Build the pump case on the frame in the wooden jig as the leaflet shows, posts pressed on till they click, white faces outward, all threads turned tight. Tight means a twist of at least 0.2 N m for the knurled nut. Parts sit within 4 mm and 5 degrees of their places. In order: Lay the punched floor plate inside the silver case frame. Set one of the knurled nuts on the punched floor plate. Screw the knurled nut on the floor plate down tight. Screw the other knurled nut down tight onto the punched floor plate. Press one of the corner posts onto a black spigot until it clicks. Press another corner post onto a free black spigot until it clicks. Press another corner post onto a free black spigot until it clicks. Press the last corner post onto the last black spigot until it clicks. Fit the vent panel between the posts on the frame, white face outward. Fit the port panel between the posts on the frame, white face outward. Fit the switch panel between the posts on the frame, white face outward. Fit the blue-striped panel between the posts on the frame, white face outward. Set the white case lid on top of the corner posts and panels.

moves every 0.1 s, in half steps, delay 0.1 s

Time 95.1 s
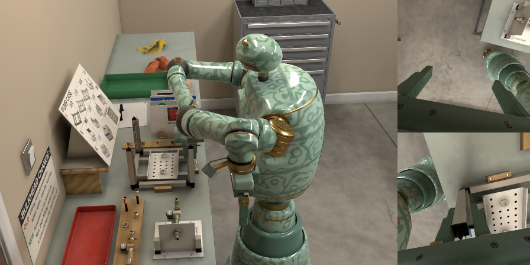C531 R482761628501600500400501496027e469697699 L521703486501600500494500600110e488671546

R499516498500500500519
R499514498
R499508498
R501488502
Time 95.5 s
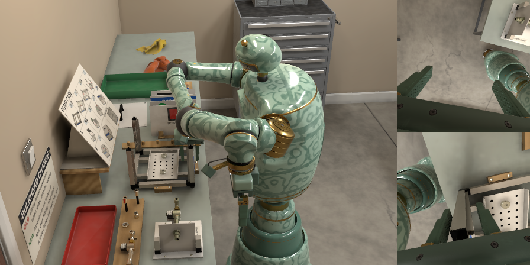C531 R482763628501600500400501496046e469698699 L521703485501600500494500600110e488671546

R504468503
R501448502
R497422499
R498404505502502499486
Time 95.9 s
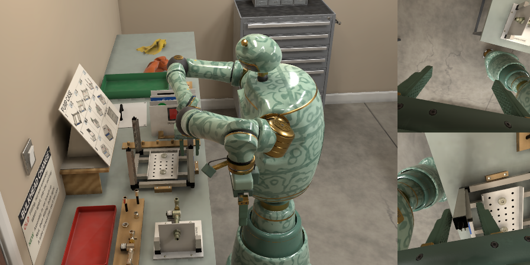C531 R482752628501600500400501496046e470691700 L521703485501600500494500600110e488671546

R491412534502510499500
R482438568500520500500
R473472595500528500500
R468494607500532500500
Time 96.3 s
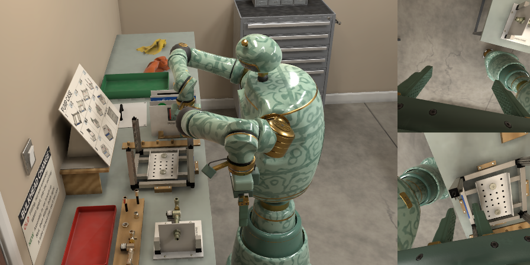C531 R478739640501600500400501508032e474684713 L521703485501600500494500600110e488671546

R467506613500534500500
R468508612502536499500
R467510614502536499500
R467510614502536499500
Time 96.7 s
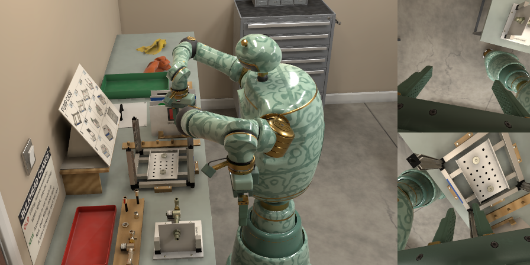C531 R471740663501600499406501533032e484686735 L521703485501600500494500600110e488671546

R467508614503536501500
R467508614503536501500
R467508614501534502500
R467510613501534502500
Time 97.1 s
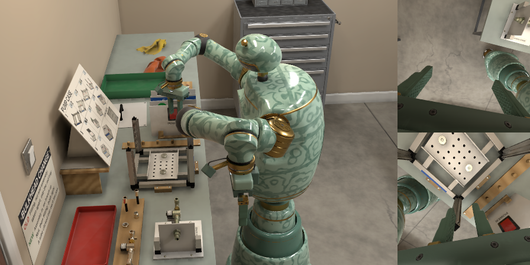C531 R464742687501600499417501556032e498690752 L521703485501600500494500600110e488671546

R467508613503536501500
R467508614502536499500
R467508614502534499500
R467510614503536501500
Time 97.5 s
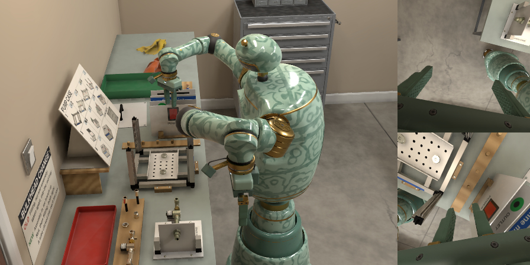C531 R458743711501600499434502575032e510694761 L521703485501600500494500600110e488671546

R466510615503536501500
R466510615503536501500
R467510614503534501500
R467508614503534501500
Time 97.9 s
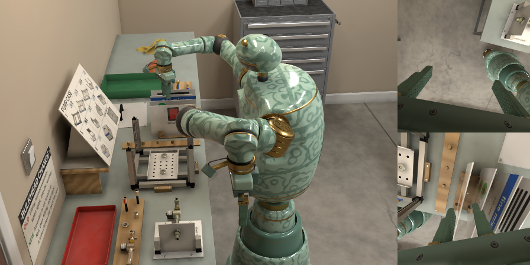C531 R451745734500600499455501589032e517696765 L521703485501600500494500600110e488671546

R467508614502536499500
R466508615502536499500
R467508613503534501500
R468508607503532501500
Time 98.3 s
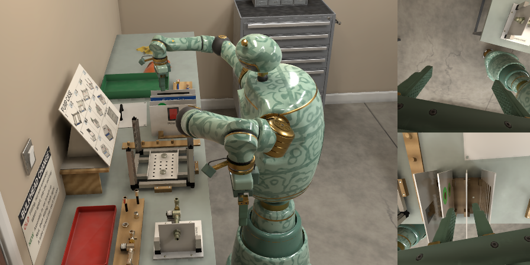C531 R444746758501600499479501598032e516697764 L521703485501600500494500600110e488671546

R476508587503528501500
R481506562503520501500
R491502534
hold
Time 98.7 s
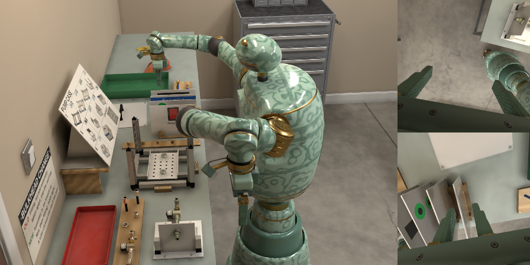C531 R440748772501600499494501600032e512697762 L521703485501600500494500600110e488671546

R499500503
R500500500
hold
hold
R522506495502502499500
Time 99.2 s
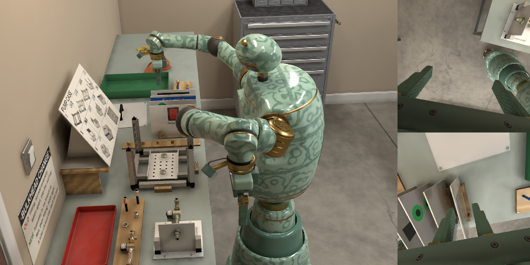C531 R440748772500600500494500600032e512697762 L521703485501600500494500600110e488671546

R545516490503502501500
R568526487503502501500
R576536485503500501500
R560546489
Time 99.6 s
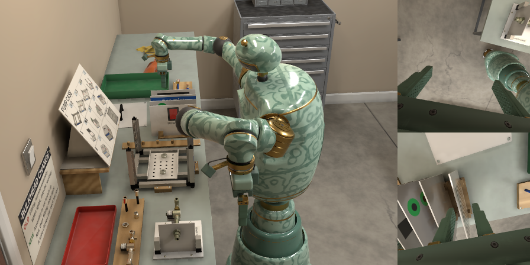C531 R450752770500600502495498600032e525701768 L521703485501600500494500600110e488671546

R537554494
R517556498
R506550499500502500500
R502530499
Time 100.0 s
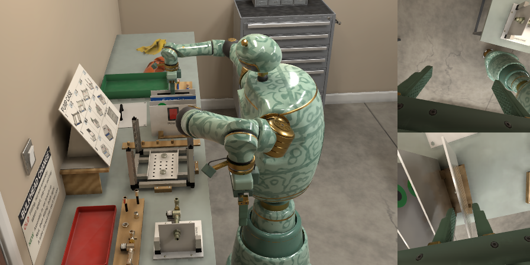C531 R457763768500600503495497600032e529703769 L521703485501600500494500600110e488671546

R502510499500500500500
hold
R500498500
R500498500500500500468
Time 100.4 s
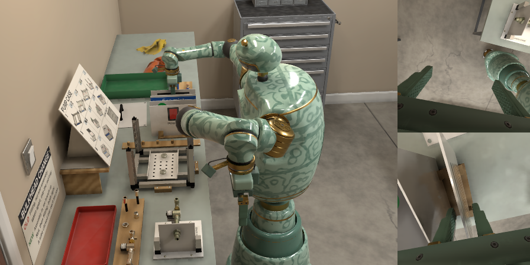C531 R457766768500600503495497600032e529704769 L521703485501600500494500600110e488671546

hold
hold
hold
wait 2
R500476500
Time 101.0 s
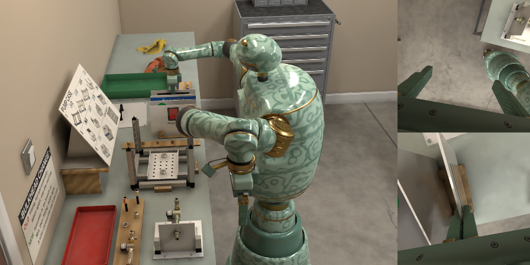C531 R457766768500600503495497600003e529703769 L521703485501600500494500600110e488671546

R502452499
R501422497
R501402497
R500390496
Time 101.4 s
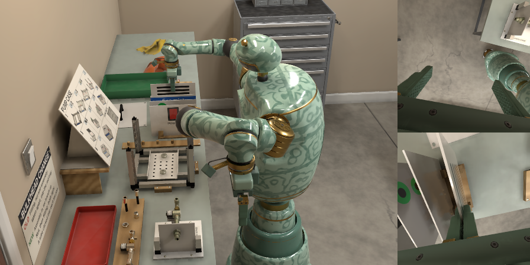C531 R457751768500600503495497600003e530702769 L521703485501600500494500600110e488671546

R500386496
R501386497e481466494 Le501500502
R502386495
R500384491500502500500
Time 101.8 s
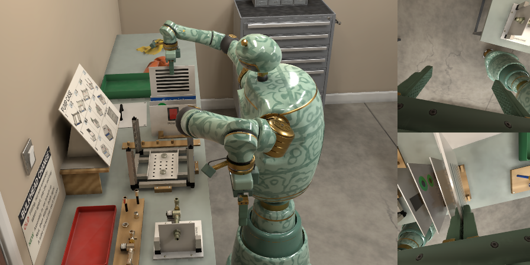C531 R457727767500600503495497600003e526696768 L521703485501600500494500600110e488671546

R495392482500506500500e475440482
R486412456500516500500e473436478
R479436425500530500500e471440475
R472466404500538500500e466458475
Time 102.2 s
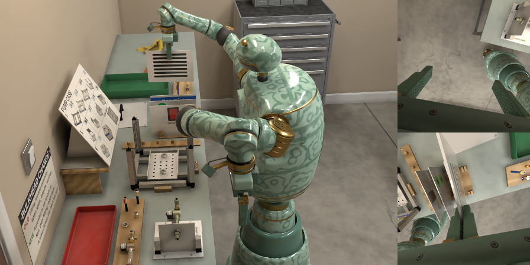C531 R454709758500600502507497600003e520683764 L521703485501600500494500600110e488671546

R468488397500542500500e459474474
R466498392498544501500e454484472
R467500391498544501500e449486468
R467498391498544501500e445490464
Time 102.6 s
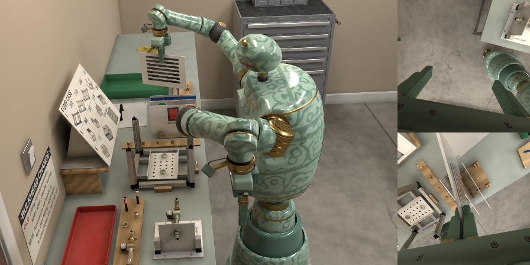C531 R447708736501600503538497593003e511679758 L521703485501600500494500600110e488671546

R467498391496544502500e441498461
R466500392496544502500
R466500392498544501500
R466498392498544501500
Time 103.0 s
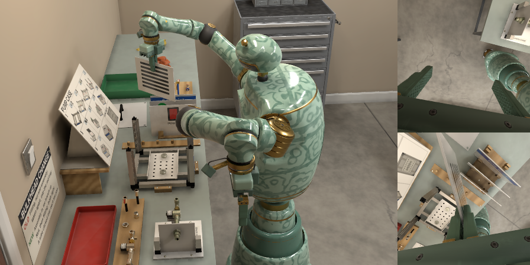C531 R440708713501600502565498576003e498678748 L521703485501600500494500600110e488671546

R466498392498544501500
R466500392498544501500
R466500392499544503500
R466498392497546504500
